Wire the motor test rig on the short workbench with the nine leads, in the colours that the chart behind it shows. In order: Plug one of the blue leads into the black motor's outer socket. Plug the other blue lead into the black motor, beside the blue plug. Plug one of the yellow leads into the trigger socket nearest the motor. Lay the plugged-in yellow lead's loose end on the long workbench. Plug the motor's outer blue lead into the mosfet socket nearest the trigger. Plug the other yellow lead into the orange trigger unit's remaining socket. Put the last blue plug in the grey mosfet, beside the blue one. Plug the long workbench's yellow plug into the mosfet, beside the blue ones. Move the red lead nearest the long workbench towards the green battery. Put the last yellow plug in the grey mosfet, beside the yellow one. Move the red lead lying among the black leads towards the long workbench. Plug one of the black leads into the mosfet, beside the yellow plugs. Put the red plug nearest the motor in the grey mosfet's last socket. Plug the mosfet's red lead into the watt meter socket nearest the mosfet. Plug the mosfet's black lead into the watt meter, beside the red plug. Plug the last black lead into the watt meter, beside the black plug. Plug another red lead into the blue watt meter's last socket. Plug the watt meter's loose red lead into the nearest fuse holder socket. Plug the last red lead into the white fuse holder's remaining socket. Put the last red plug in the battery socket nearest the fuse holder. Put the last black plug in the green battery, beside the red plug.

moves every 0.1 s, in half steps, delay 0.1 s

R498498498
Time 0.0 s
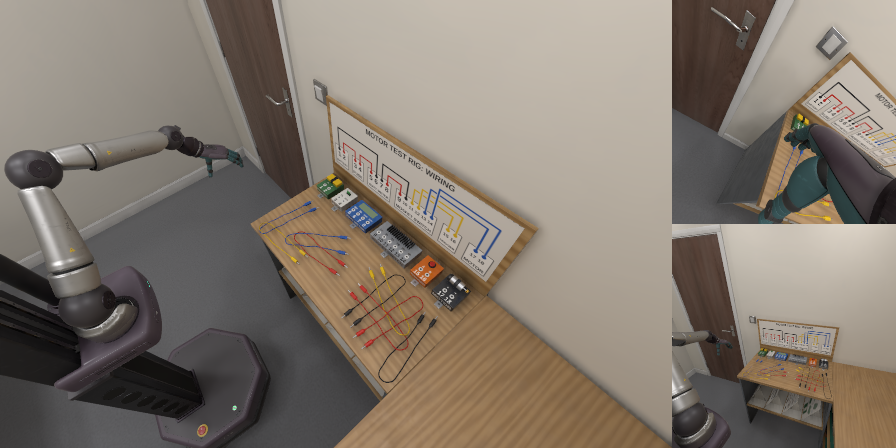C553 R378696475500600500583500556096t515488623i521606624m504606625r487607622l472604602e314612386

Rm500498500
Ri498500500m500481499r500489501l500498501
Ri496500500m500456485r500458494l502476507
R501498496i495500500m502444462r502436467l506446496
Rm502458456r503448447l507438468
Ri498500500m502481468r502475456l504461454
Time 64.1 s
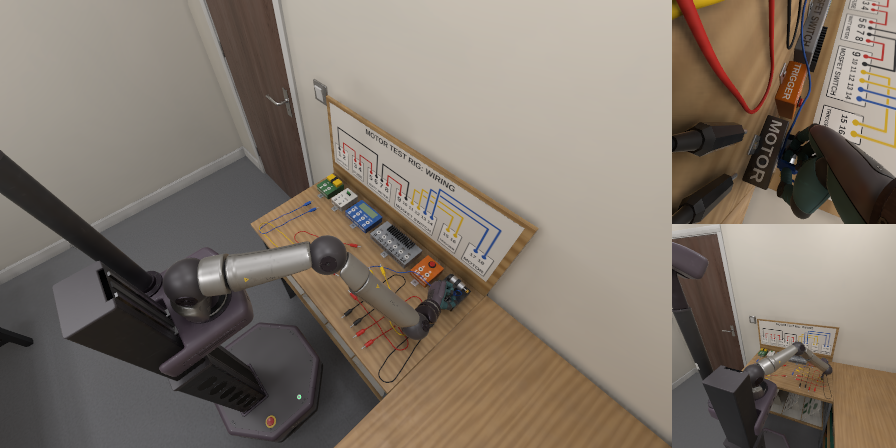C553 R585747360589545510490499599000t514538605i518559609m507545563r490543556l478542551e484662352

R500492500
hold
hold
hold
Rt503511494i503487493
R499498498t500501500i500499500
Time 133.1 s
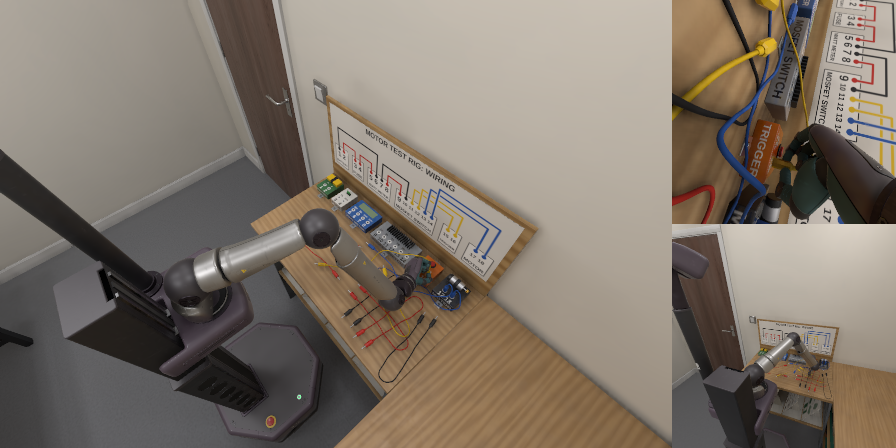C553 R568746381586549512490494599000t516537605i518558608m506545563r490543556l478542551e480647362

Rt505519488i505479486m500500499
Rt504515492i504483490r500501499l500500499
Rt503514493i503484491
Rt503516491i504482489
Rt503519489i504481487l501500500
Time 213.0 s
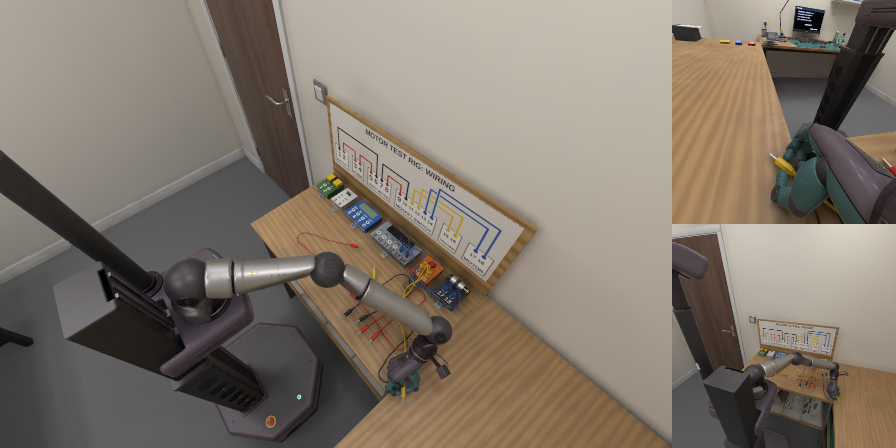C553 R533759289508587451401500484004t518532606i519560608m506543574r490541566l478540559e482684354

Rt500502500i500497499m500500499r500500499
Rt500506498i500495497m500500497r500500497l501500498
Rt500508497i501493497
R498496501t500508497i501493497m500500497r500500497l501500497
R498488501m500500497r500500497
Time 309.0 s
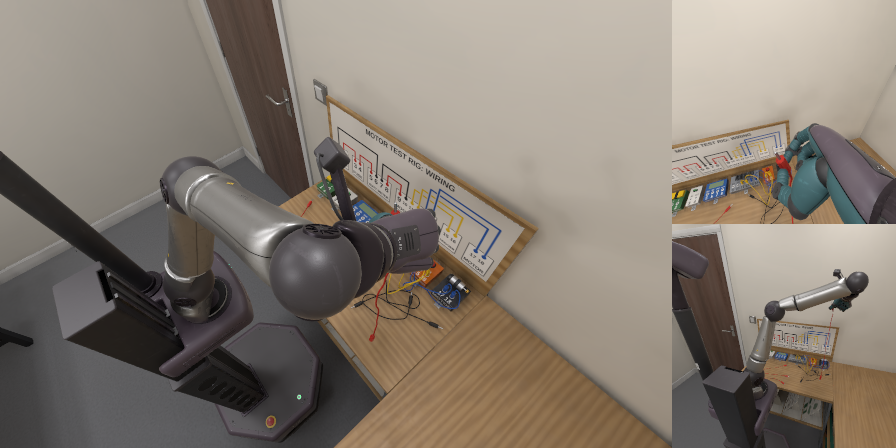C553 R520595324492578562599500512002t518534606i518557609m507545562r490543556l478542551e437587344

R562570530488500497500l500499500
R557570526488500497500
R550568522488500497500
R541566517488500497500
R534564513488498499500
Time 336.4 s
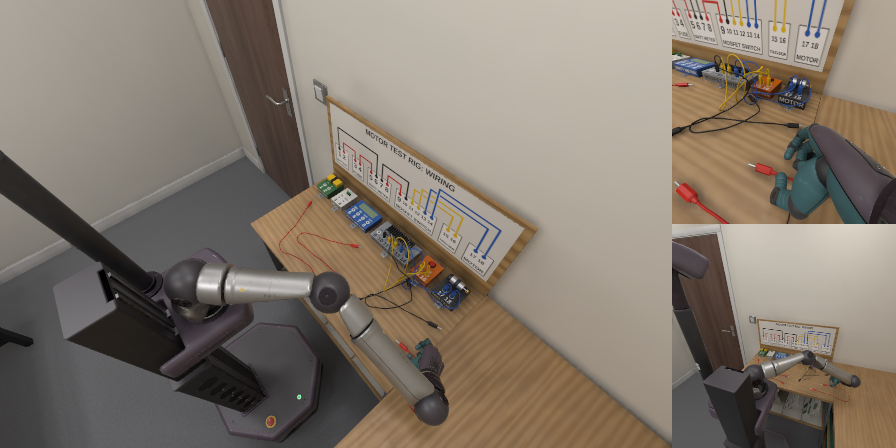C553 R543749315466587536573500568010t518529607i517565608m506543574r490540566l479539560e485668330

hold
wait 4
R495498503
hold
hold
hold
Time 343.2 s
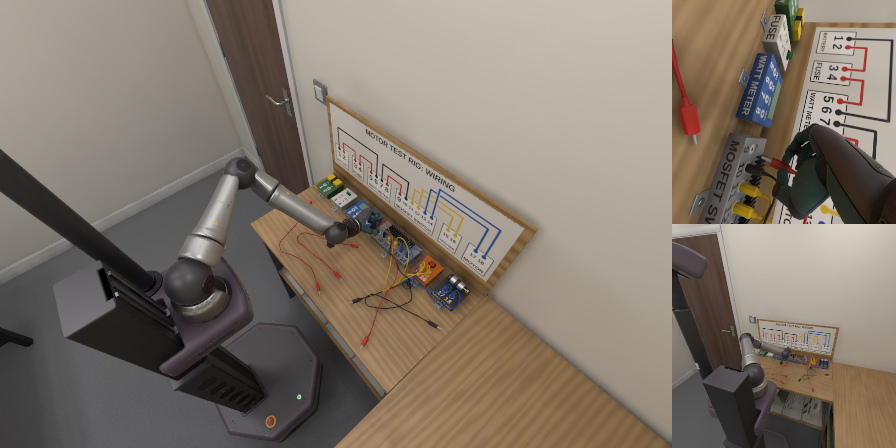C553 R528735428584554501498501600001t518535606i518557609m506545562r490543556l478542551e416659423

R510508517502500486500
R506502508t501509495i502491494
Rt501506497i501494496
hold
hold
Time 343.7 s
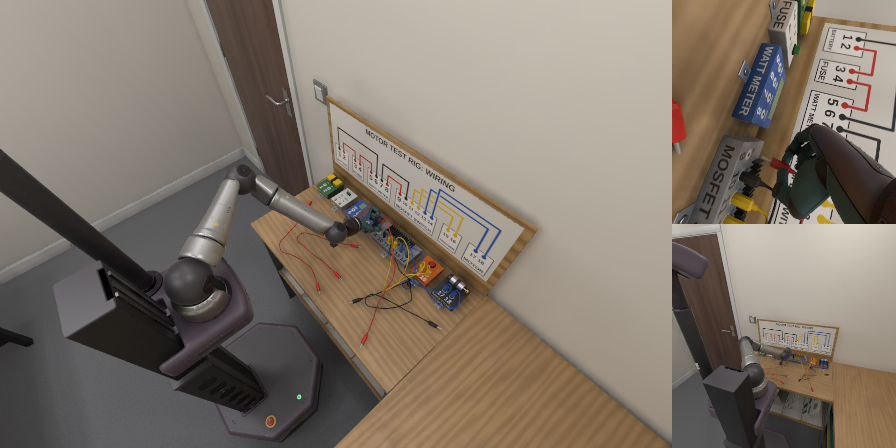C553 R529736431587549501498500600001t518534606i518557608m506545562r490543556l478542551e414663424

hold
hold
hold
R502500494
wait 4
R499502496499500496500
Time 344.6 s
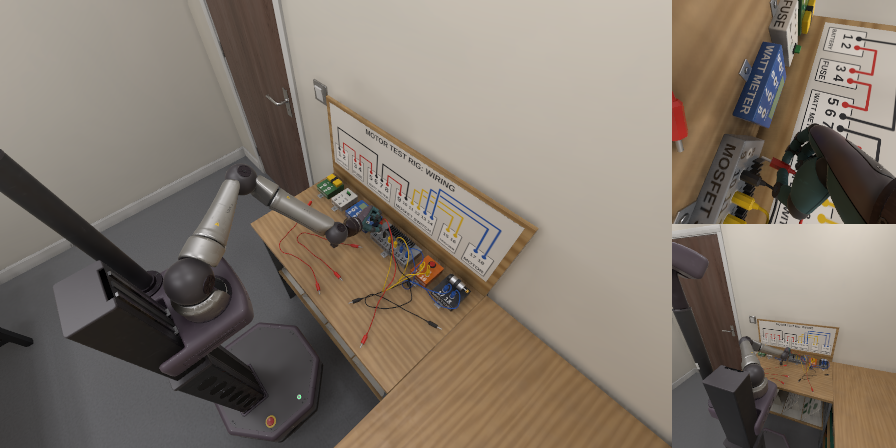C553 R529737430587549501498500600001t518535606i518557608m506545562r490543556l478542551e415663424

R497506495499500489500
R495512495497500482500
R493516496496500476500
R495518496498500479500
R495518496498500483500e475554499
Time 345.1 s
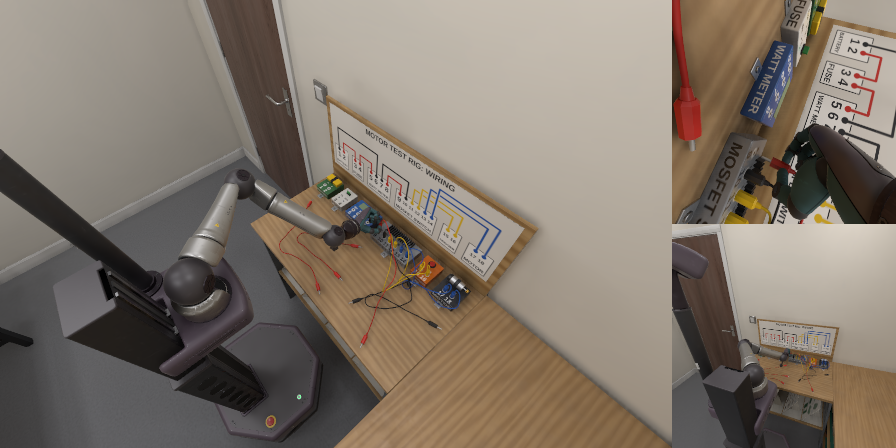C553 R529739430592539501498502600001t518535606i518557608m506545562r490543556l478542551e411671424

R499518498e486540498
R499518498
R499516498
R499516498
R499512498
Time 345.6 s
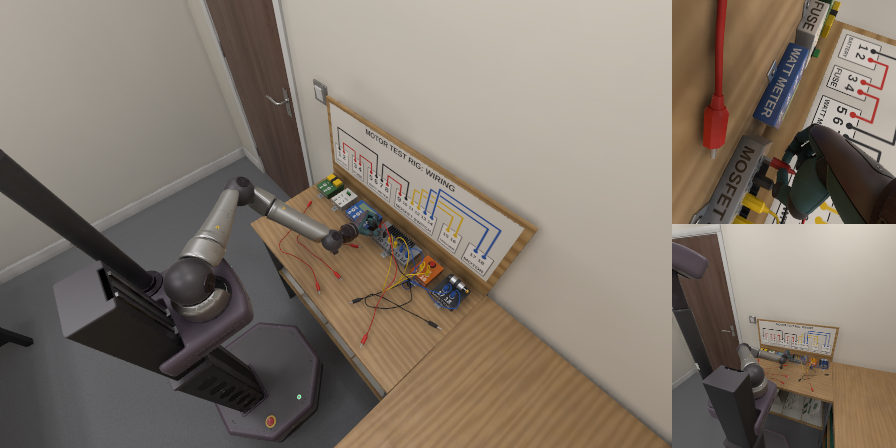C553 R529742430594535501498503600001t518535606i518557608m506545562r490543556l478542551e409677424

R501510496t500506498i501492496
R501508496t501508497i502491495
R501508496t501509496i502490494
Rt502510495i503489493
Rt502512494i503488492
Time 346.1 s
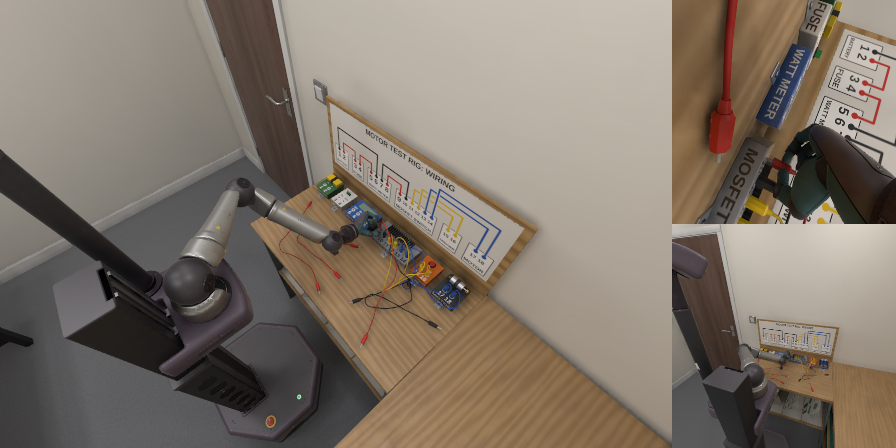C553 R529743430594535501498502600001t517535606i520557609m506545562r490543556l478542551e409678424

Rt502512494i501486491
hold
Rt503510495i502488493
Rt502512495i501487492
Rt502513493i501485490
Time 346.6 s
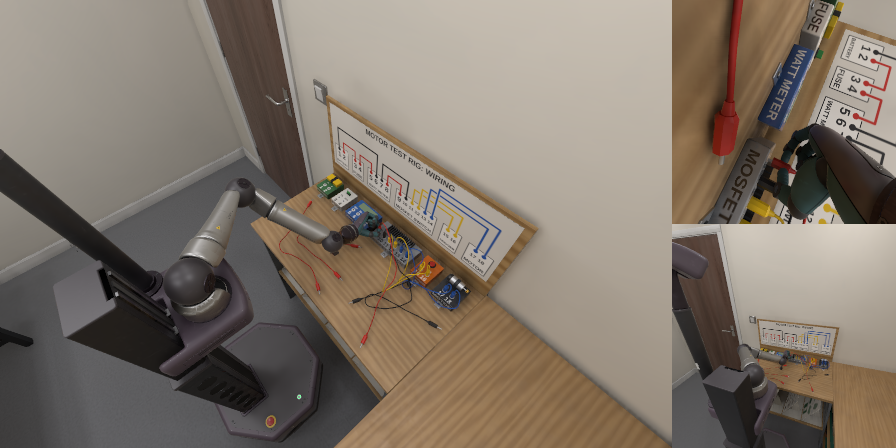C553 R529744430594535501498502600001t518535606i520557609m506545562r490543556l478542551e409678424

Rt503519489i503480485m500500501
R497502497t504522486i504478482
R497506497
R497510495i505478483
R498514493t504521487i505479484m500500499
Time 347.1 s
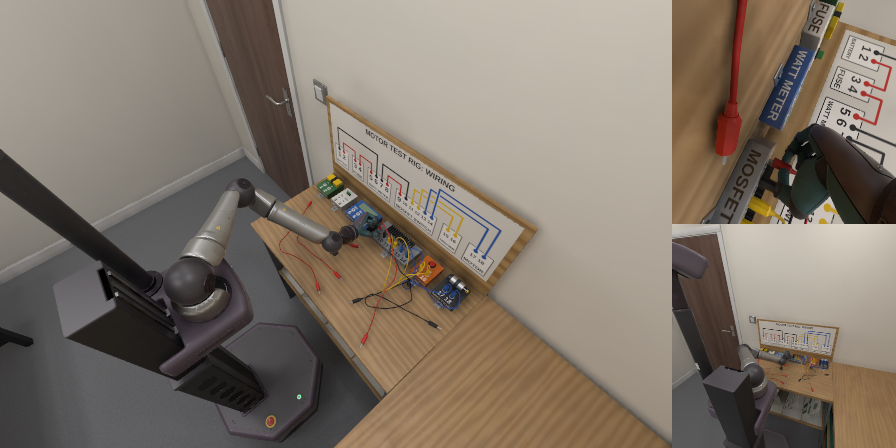C553 R528744430594535500499503600001t517535606i518557608m506545563r490543556l478542551e409679424

R498518491t505522486i506478483
R499520489
R501522488
R500524485
R498520483498500499500
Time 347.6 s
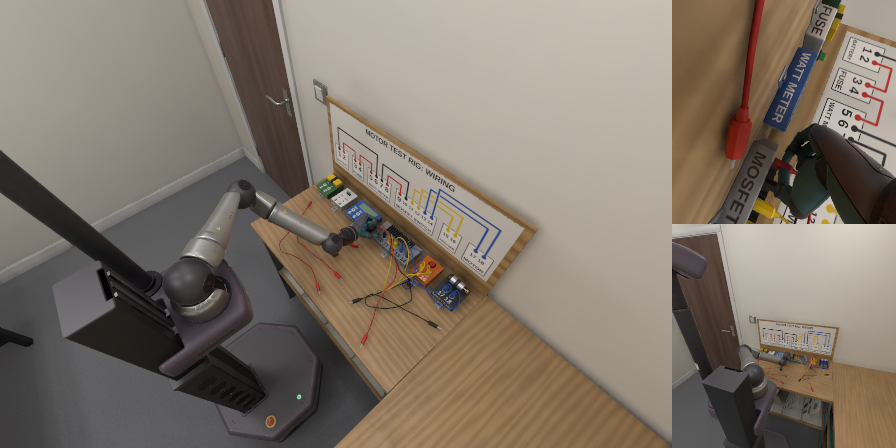C553 R528746430594535501498502600001t516536606i518557609m506545562r490543556l478542551e410680424

hold
Rt504522486i505478484
hold
hold
hold
hold
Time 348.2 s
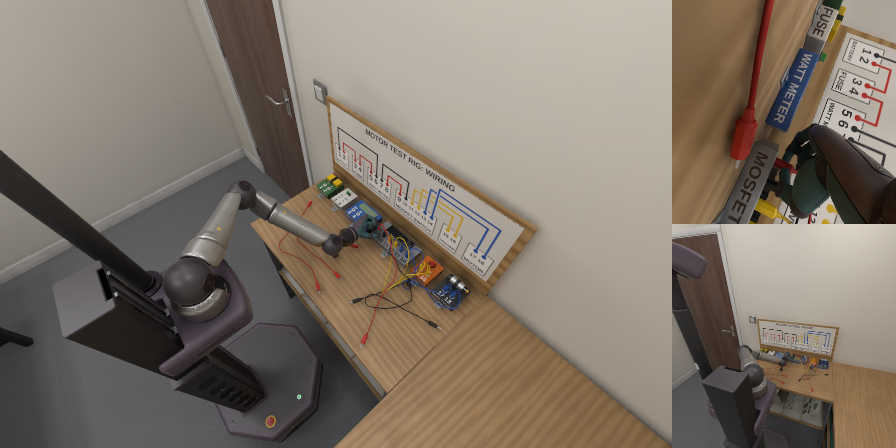C553 R528746429594535502498502600000t515537606i518558609m506545562r490543556l478542551e410681423

R499508489
R500500494
R501496496
R501494498
hold
hold
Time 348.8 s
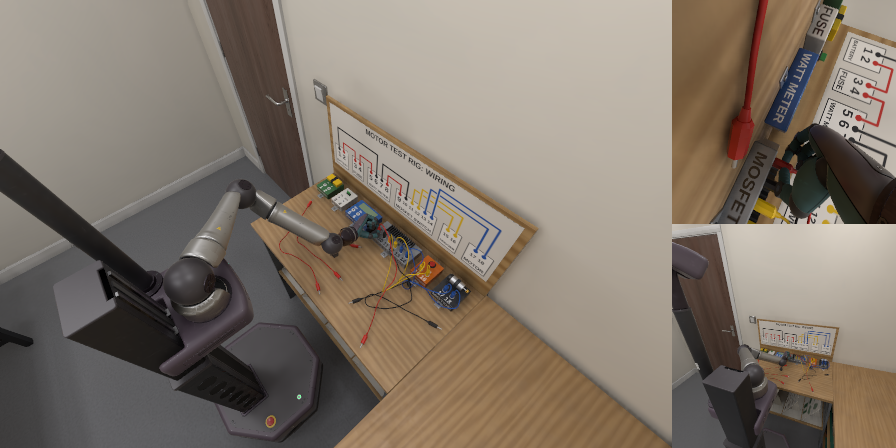C553 R528746430594535501498503600000t516537606i518558609m506545562r490543556l478542551e409680424

hold
Rt502511494i503487493
Rt499500500i500499500
Rt499498500i498502500
Rt498495501i494503498
Rt500492500i498507498m500499503r500499502l500499501
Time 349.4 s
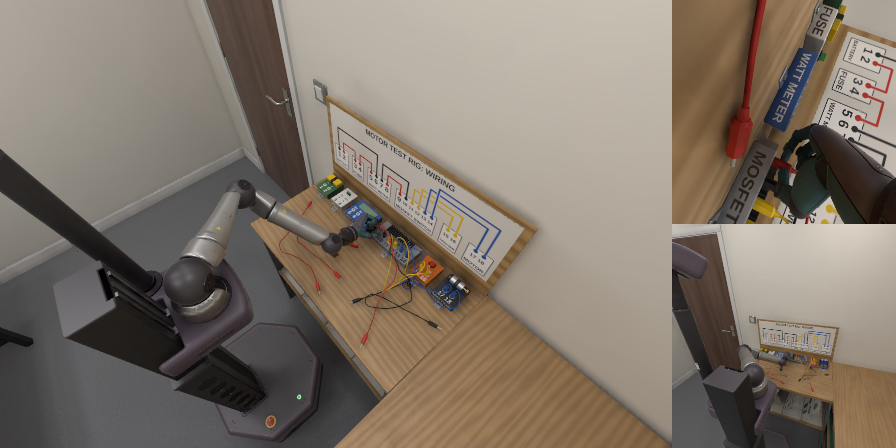C553 R528746429594535501498503600003t516535607i519561610m506545562r490543556l478542551e409680424

Ri498506498m500499506r500500504l500500503
Rt501497500i499504499m500500507r500499505l500499503
Rt501500500i499500500m500500506r500499503l501497504
R496496499m500500505r500497504l501498505
R490494497m500499504r500498504l500500503
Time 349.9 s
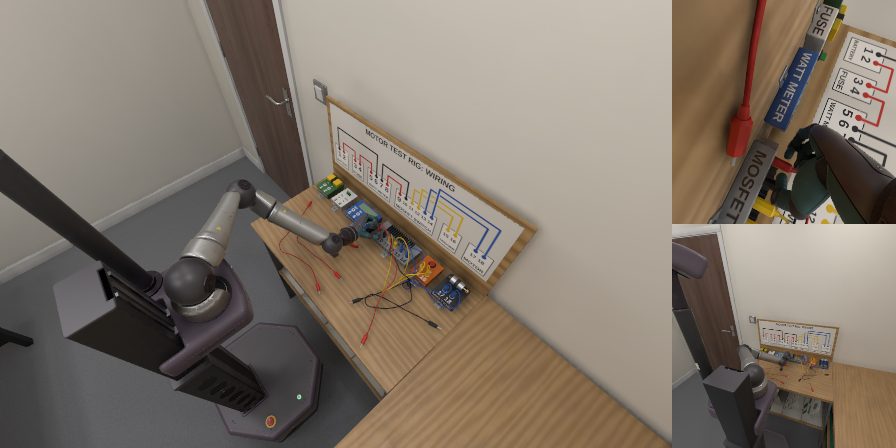C553 R528745429594535501498503600011t517529607i517566608m506544571r490541562l479539556e409679424

R477490492501500504500m500499503l500501503
R464484482501500511500r500500502
R450478462501500525500r500500502
R443476435499500541500e513408506
R440476409499500556500l501499501
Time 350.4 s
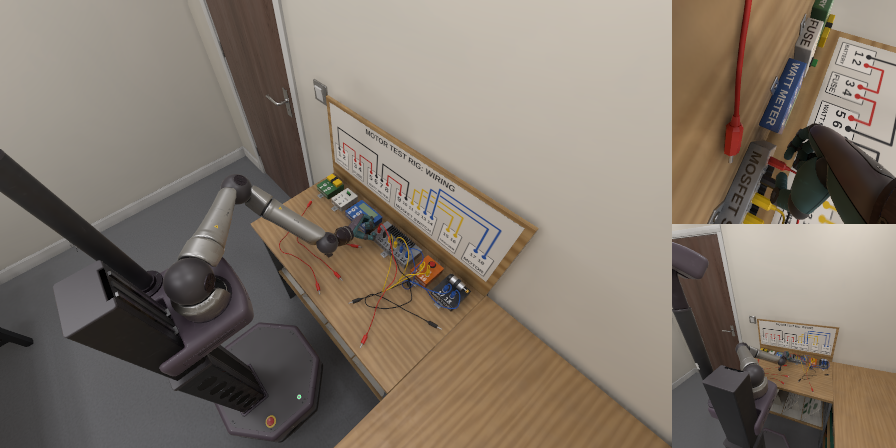C553 R521743425590545501498503600010t517529607i517565608m506543574r490540566l478540559e407671425

R443478389499500566500
R446482379499498570500e592396475
R451484375499494570500e607416465
R456488372497488570500e620444454
R461490369494478569500e631468445
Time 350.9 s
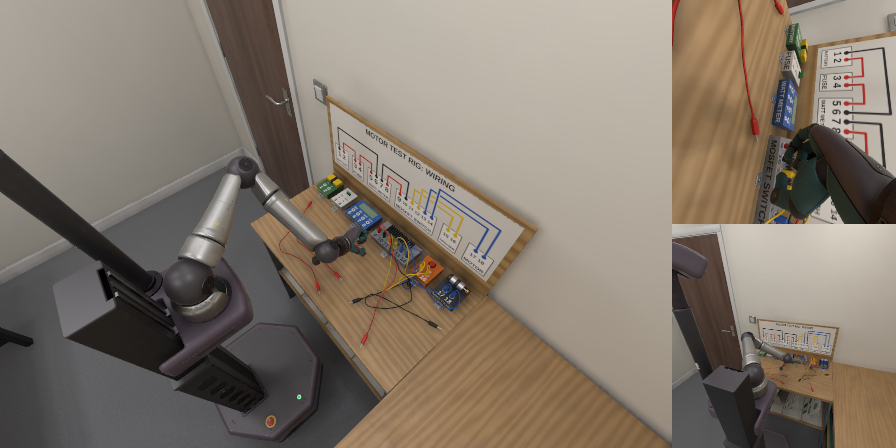C553 R509741403562579503494502600010t517529607i517565608m506543574r490540566l479539560e424652420

R468492367492472568500e632492441
R472492368490466568500
R474496366486464567500
R478498368483462568500e622522419
R484500371480462565500e617502406
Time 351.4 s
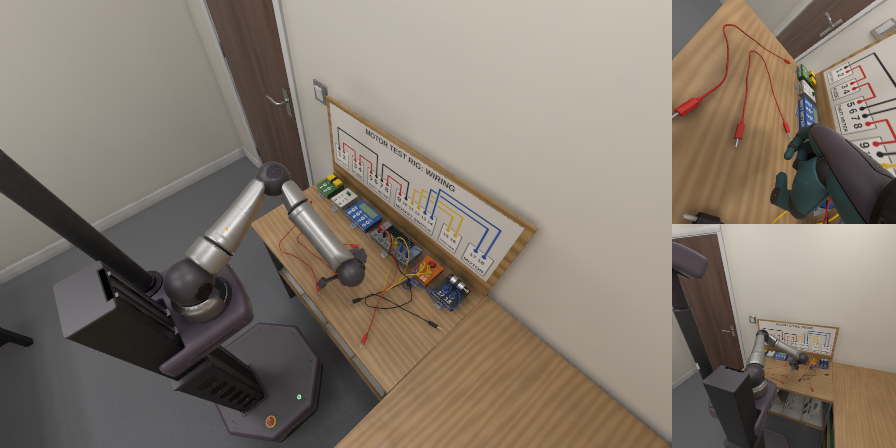C553 R502741378520598505471502596010t517529607i517565608m506543574r490540566l479539560e449653408

R489502375476462564500e609488397
R494502378473462561500e596490398
R500504386469462560500e585502401
R507508392466462555500e573514408
R513512398465460551500e563530416
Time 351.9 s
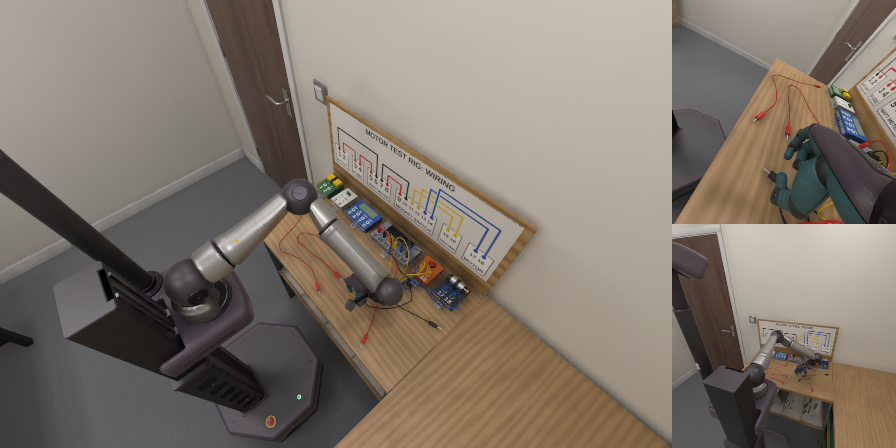C553 R499742354479597487447500585010t517529607i517565608m506543574r490540566l479539560e468652389

R522516404468454541500e551542427
R531522411475448530500
R541526426483446518500
R546530444490446508500
R542526466495456503500
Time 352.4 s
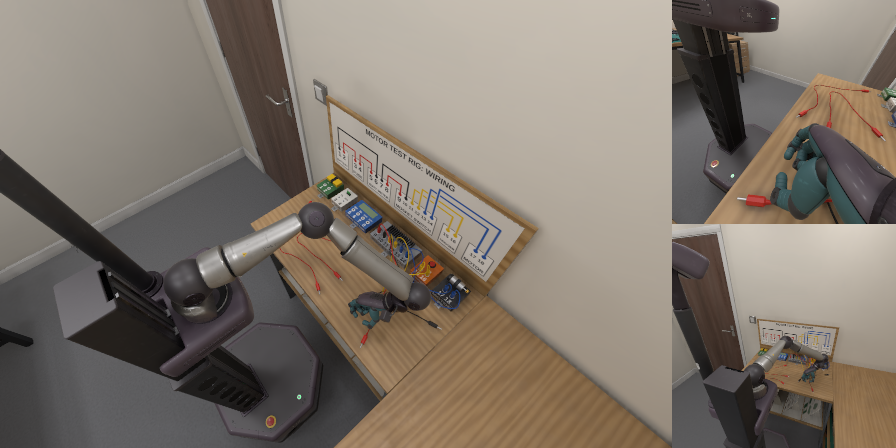C553 R505746337469587462421499562010t517529607i517565608m506543574r490540566l479539560e476662377

R534520482498468499500
R521512493500480500500
R511506497
R504502499
hold
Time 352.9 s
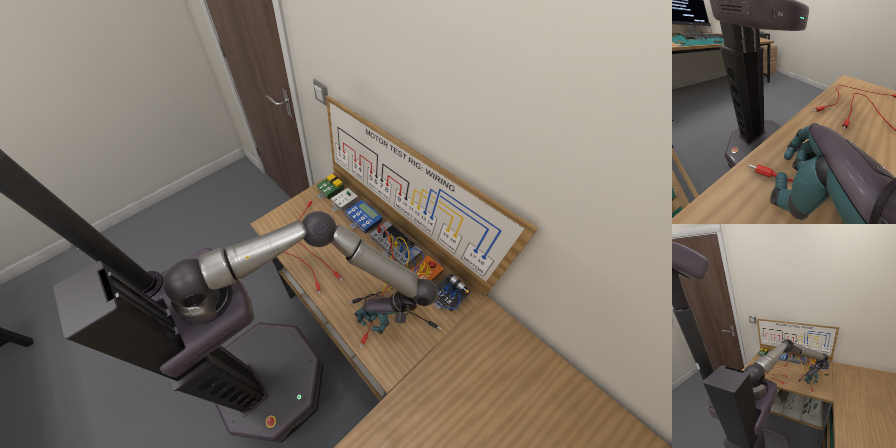C553 R510749334475587457413499549010t517529607i517565608m506543574r490540566l479539560e477667376

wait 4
R498500501
hold
hold
R492506490
R487516478
R480530466
R478540461
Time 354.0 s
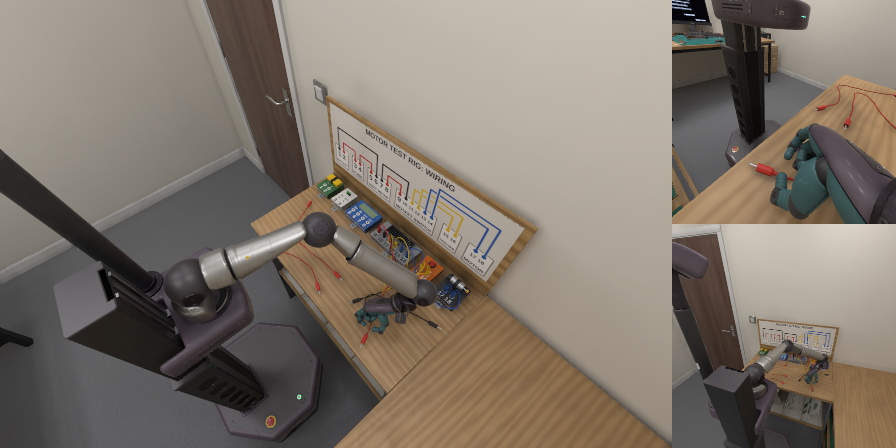C553 R510750333475587457413499549010t517529607i517565608m506543574r490540566l479539560e477668375

R482546468
R489544478
R494534490
R497522497
R498512499
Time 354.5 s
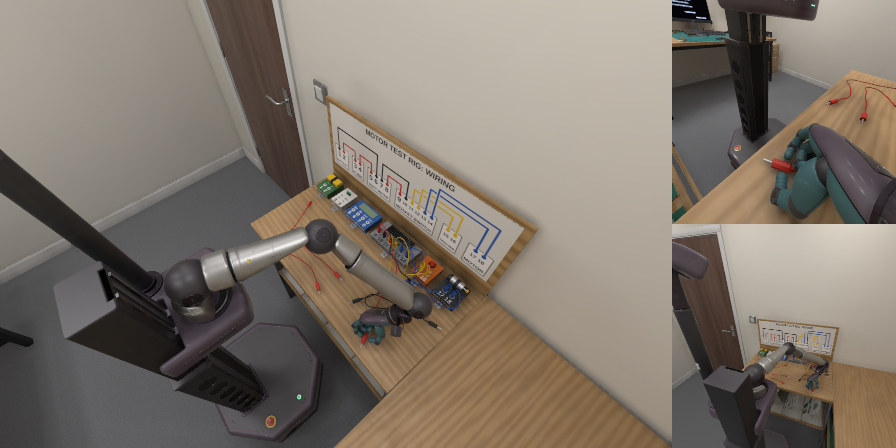C553 R507759328475587457413499549010t517529607i517565608m506543574r490540566l479539560e478673373

hold
Ri500499500
hold
hold
Rt500505500i501495500
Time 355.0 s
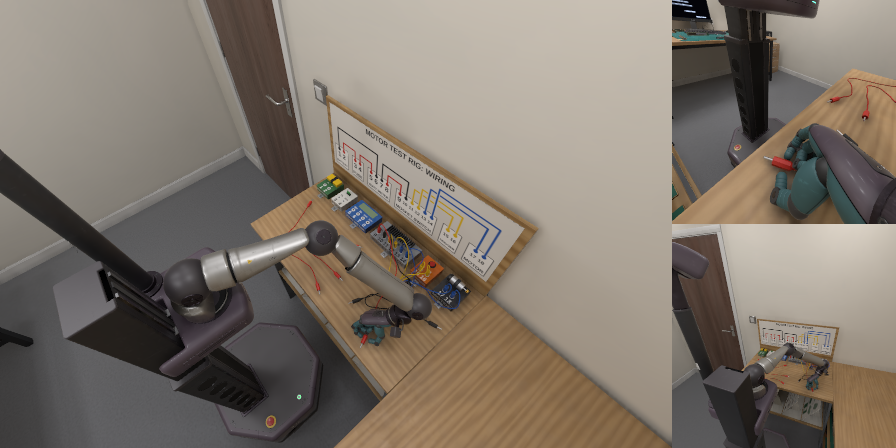C553 R507759328475587457413499549009t518529606i518565608m506543574r490540566l479539560e478673373

hold
Ri501495500
Ri500495500
Ri500495500
Rt499497500i500499500
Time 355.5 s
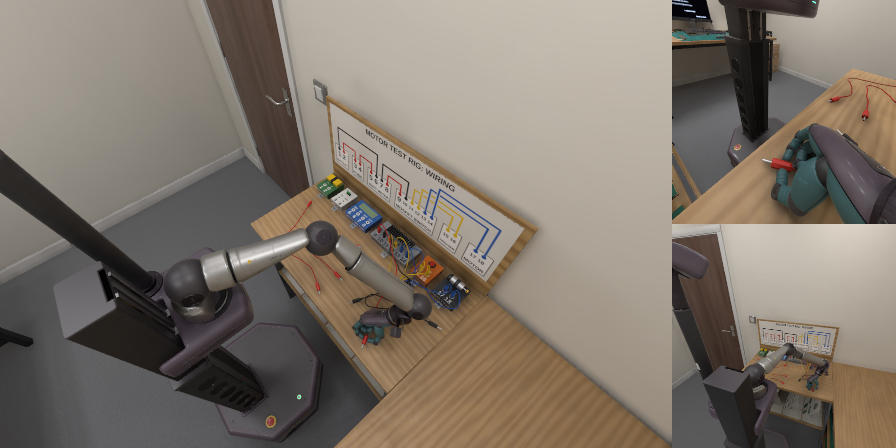C553 R507759328475587457413499549002t518534606i518559608m506543574r490540566l479539560e478673373

Rt500500498i501498498m500500499r500501499l500500499
Rt500504497i501495497m500500497r500500497l500500497
Rt500507497i501494497l501500497
Rt500505498i500496498m500500497r500500497
R498494499t500506498i501493497m500500497r500500497l501501497
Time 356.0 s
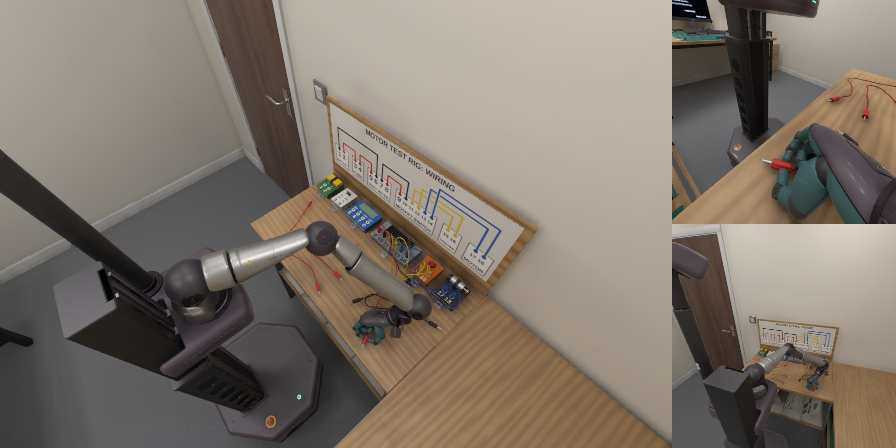C553 R507760328475587457413499549001t518534605i519558607m507543571r490540563l479539557e478673373

R498486499t500506498m500500497r500500497
R498474499t500505498i501494498m500500497r500500497
R498462499t500503499i501496499m500500497r500500497l500500498
R498462499t500502499i500497499m500500497l500500498
R498470499m500501498r500501498l500501498
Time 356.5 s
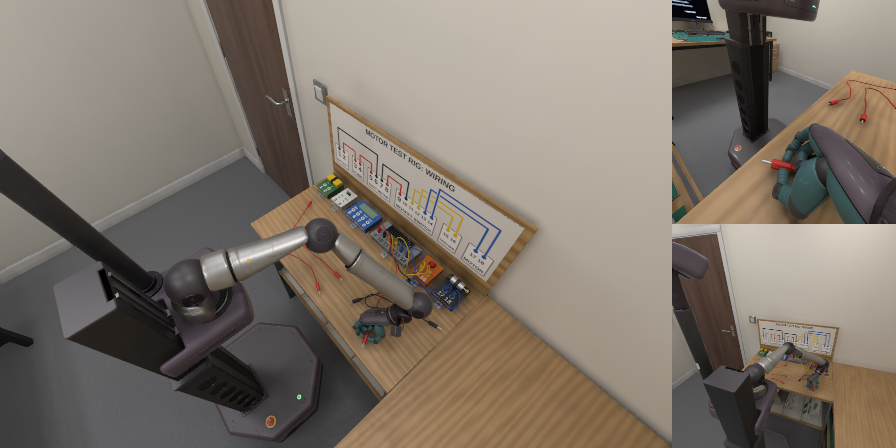C553 R507755328475587457413500549001t518534606i519558608m507543566r490540559l479540553e477670374

Rl500501499
R498492499r499502499
hold
hold
hold
R494488507500508500500i501495498
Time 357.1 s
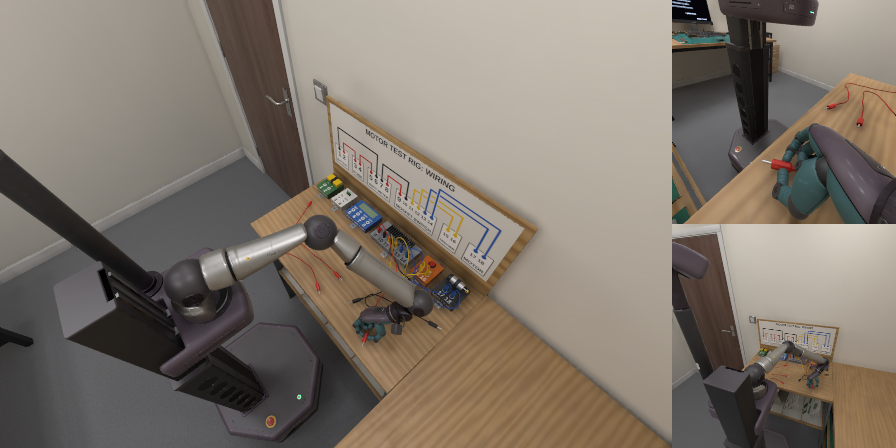C553 R507753328475587457413499549002t518534606i518558608m507544565r490542558l479541552e477669374

R489474518500516500500t500504498i501494497m500500499r500501499
R485456541501530498500l500501499
R480442565504540495500t500505498i501493497m500501498
R481438592511546489500r500501499
R484442610522548481500l500500499
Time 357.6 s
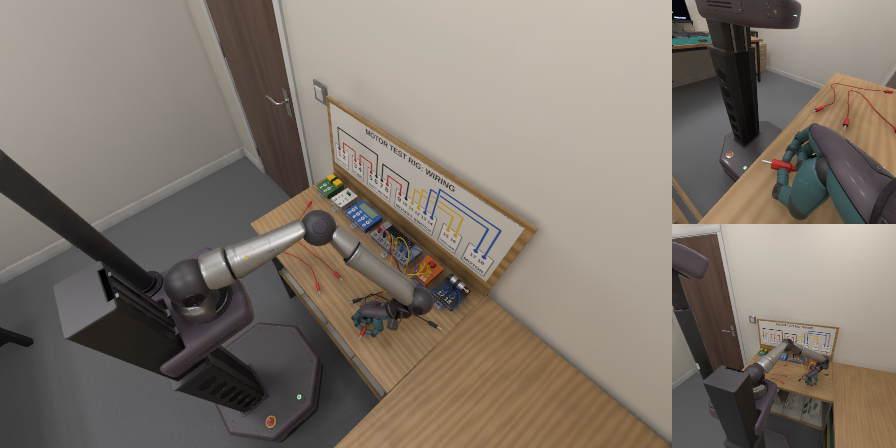C553 R505746335470588462422500562002t518534606i518557608m507545563r490542557l478542552e476661378

R489450623529546471500
R492458628533542461500t501507497i502493496r500500499
R496464634535540456500t501508496i502491495
R498470634534538453500t501509496i502490494
R502476637530536450500t501511495i502489494
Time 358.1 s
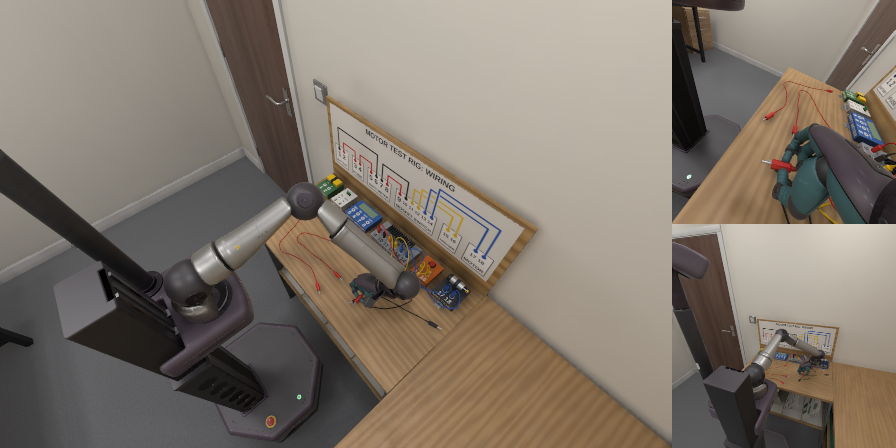C553 R504738361484598488444501583002t518534606i519557608m507545563r490543556l478542551e466640386

R505480642526536449500t501512494i502489493
R508484645524536449500i501488493
R509488648523536448500t502513493i498488492
R512492646519536447500
R512496644517536447500
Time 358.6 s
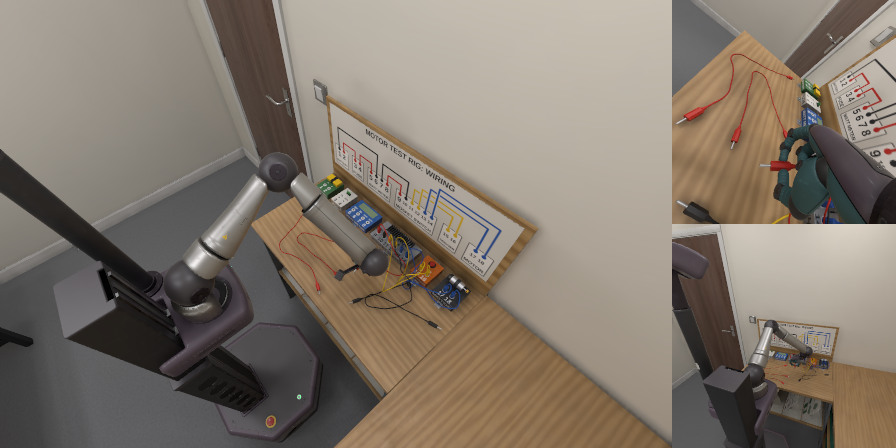C553 R507735391518598506467501594001t516534606i523556608m507545563r490543556l478542551e450626396

R513498642513534445500e407480558
R516502637511530443500e408500562
R517504633510522442500e411522567
R519508626510514442500e417542568
R520510617507508444500e423562568
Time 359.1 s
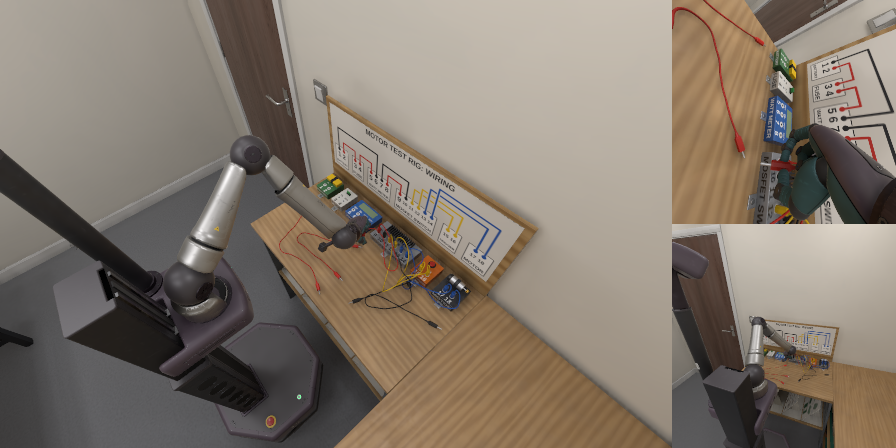C553 R512734419554584507487500599001t516534606i522556608m507545563r490543556l478542551e432625408

R522514608507504444500t505513493e428580567
R522514593506500448500e433592563
R522514579505500452500e444596553
R519512559505498460500
R514508541502498469500
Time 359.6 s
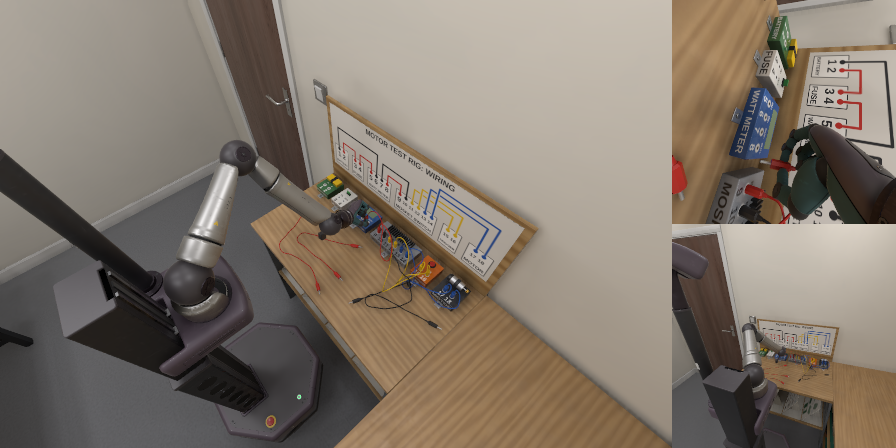C553 R517736439579560508490500600002t518534606i522556608m507545563r490543556l478542551e420641419

R509504521
R504502509501500490500t503511494i498490494
R501500502t503507496i498493496
Rt502506497i499495497
Rt500506498i501495498
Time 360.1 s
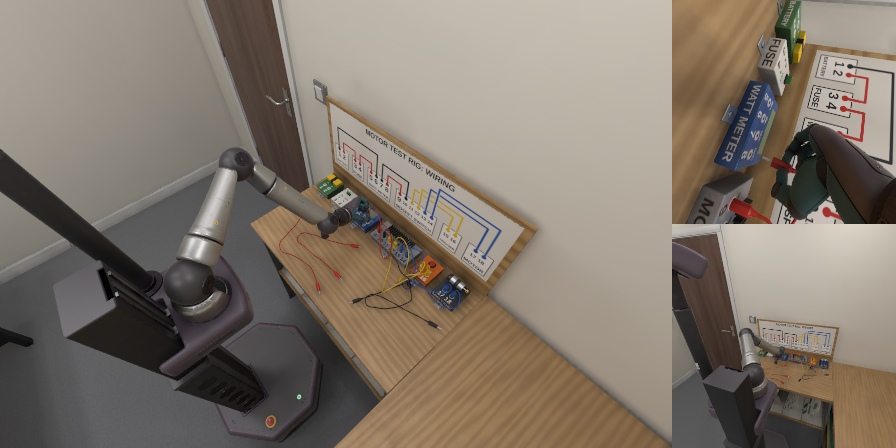C553 R519737443585551508490500600002t521534606i519557608m507545563r490543556l478542551e417646421

hold
hold
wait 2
R501498496
hold
hold
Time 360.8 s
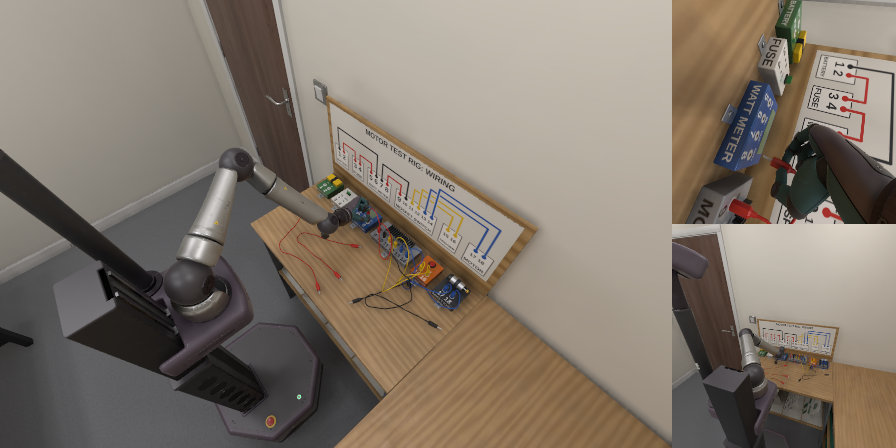C553 R519737443586551508490500600002t520534606i518557608m507545563r490543556l478542551e417646421

R499502496500498494500
R497508497497498489500
R495516496495498482500
R495520495493500479500t499505498i501494496
R497522495
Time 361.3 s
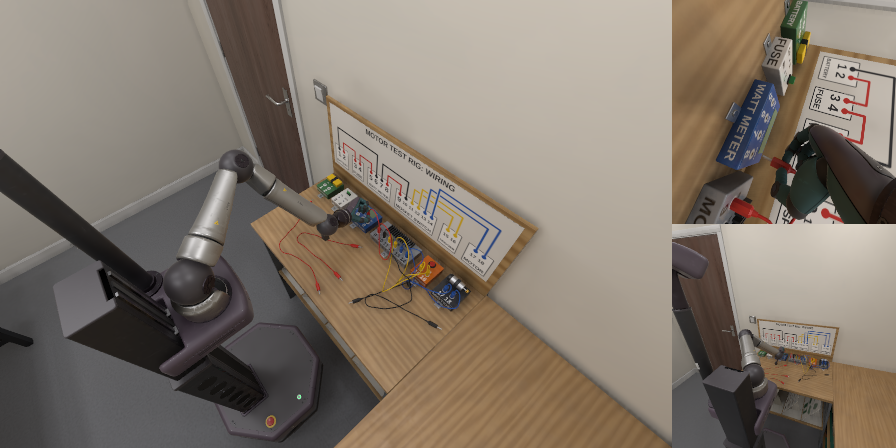C553 R519738443588546508489503599002t520534606i518557608m507545563r490543556l478542551e415651423

R499520496497500489500
R501520498
R499518498
R499514498500500500500
R499510498
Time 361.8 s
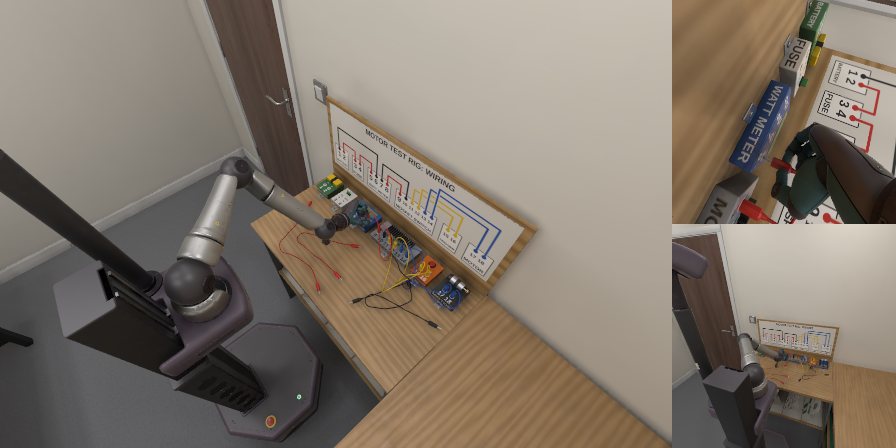C553 R519742443591540507490505599002t519534606i518557608m507545563r490543556l478542551e413657424

R501508498t500506498i501493497
Rt500507497i501492496
Rt501508496i502491495
Rt501510495i502490494
Rt501511495i502489493
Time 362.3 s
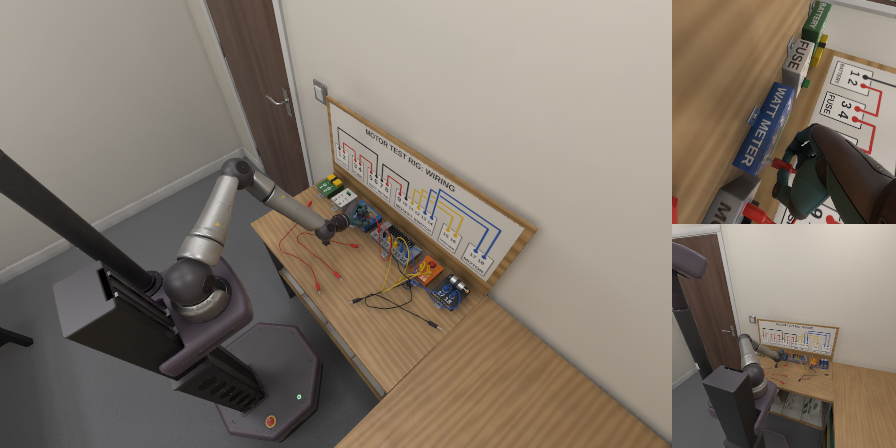C553 R519743443591541507490505599001t518535606i518557608m507545563r490543556l478542551e413657424

Rt502512495i503488493
hold
hold
R499504496t502517491i504483489
R500506494t503521488i505480486
R498512493t503521487i505479485
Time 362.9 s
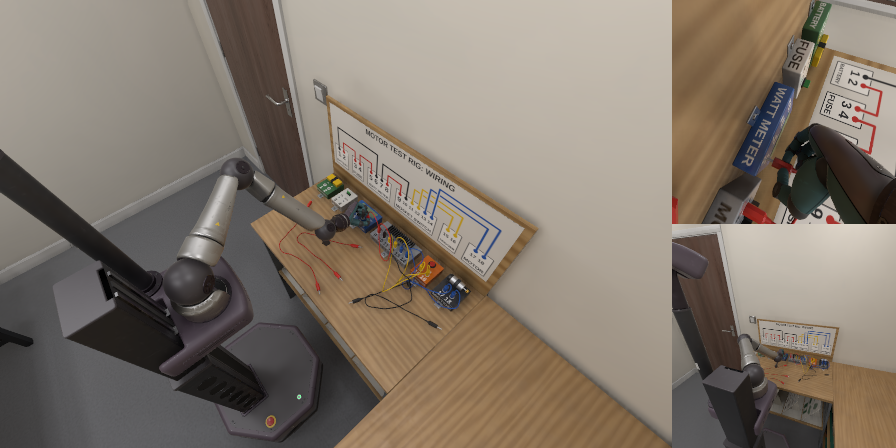C553 R519743443591541507490505599001t518535606i518557608m507545563r490543556l478542551e414657424

R498516491
R498516491
R499520487
R500522485
R500524484
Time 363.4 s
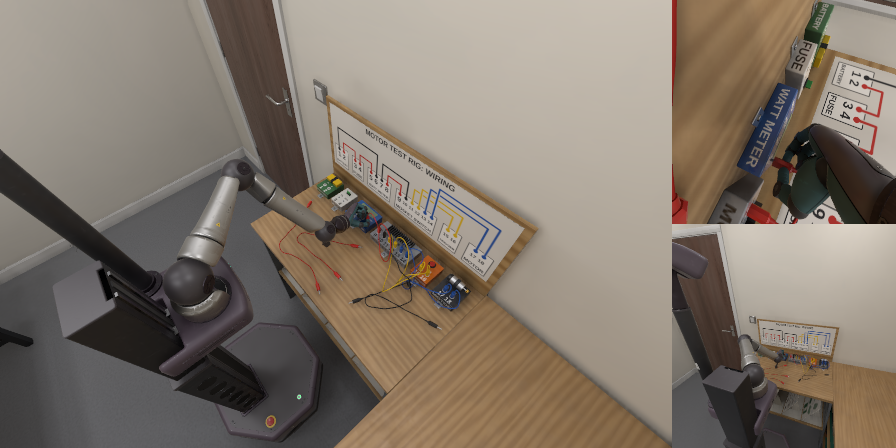C553 R519745443591540508489505599000t518536605i518557608m507545563r490543556l478542551e414659424

R498524483
R498520483
hold
R498518483
hold
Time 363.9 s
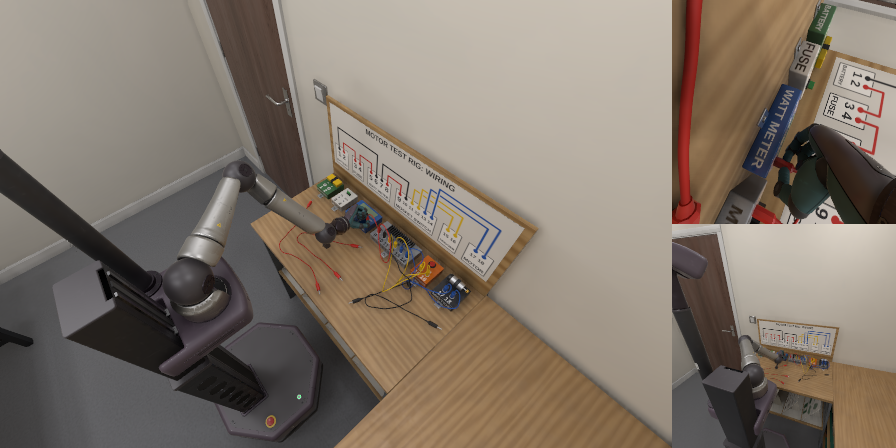C553 R518746442591540508489504599000t517537605i518558608m507545563r490543556l478542551e415660424

hold
R499506489
R502498494
R501494496
R502494499
hold
